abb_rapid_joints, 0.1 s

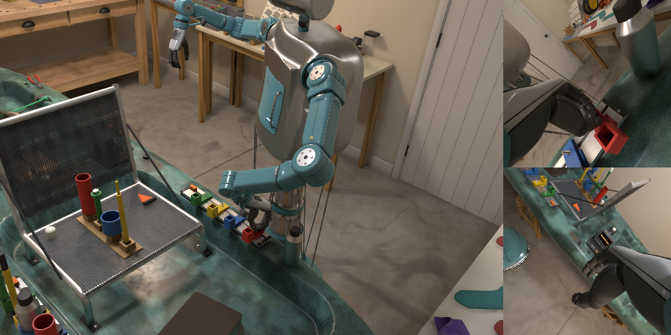R joints 18 71 5 104 85 -97 -25, 363 -459 308, -23 -20 -95, 73 61 -31, 44, tips 15 17 125, 23 76 125, 7 76 126. L joints 44 59 -81 97 91 -84 -131, 239 322 29, 0 0 -100, 97 25 0, 16, tips 23 -30 124, 24 -62 126, 6 -61 124. Torso joints 466. Base. Camera 662 1452 1066, -27 -79 -55, -96 28 6
T_ROB_R: MoveAbsJ [18.0,71.3,4.7,104.2,85.0,-97.1,-24.6], vmax, fine, tool0;
T_ROB_R: g_MoveTo 43.7;
T_ROB_R: Set_thumb [15.1,17.4,124.5];
T_ROB_R: Set_index [23.4,76.1,125.2];
T_ROB_R: Set_middle [6.7,76.2,125.6];
T_ROB_L: MoveAbsJ [44.1,58.7,-81.2,97.3,90.7,-84.2,-130.6], vmax, fine, tool0;
T_ROB_L: g_MoveTo 16.5;
T_ROB_L: Set_thumb [22.9,-29.9,123.9];
T_ROB_L: Set_index [23.9,-61.7,125.5];
T_ROB_L: Set_middle [5.7,-61.0,124.3];
Set_torso [465.9];
Set_base [0.0,0.0,0.0];

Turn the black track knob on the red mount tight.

T_ROB_R: MoveAbsJ [18.1,71.3,4.6,104.2,85.0,-97.2,-24.6], vmax, fine, tool0;
T_ROB_R: g_MoveTo 43.6;
T_ROB_R: Set_thumb [15.2,17.4,124.5];
T_ROB_R: Set_index [23.4,76.3,125.2];
T_ROB_R: Set_middle [6.7,75.9,125.6];
T_ROB_L: MoveAbsJ [43.5,59.3,-80.5,97.1,91.8,-83.0,-129.2], vmax, fine, tool0;
T_ROB_L: g_MoveTo 3.9;
T_ROB_L: Set_thumb [22.9,-28.9,123.9];
T_ROB_L: Set_index [24.9,-61.7,125.5];
T_ROB_L: Set_middle [5.7,-62.0,124.3];
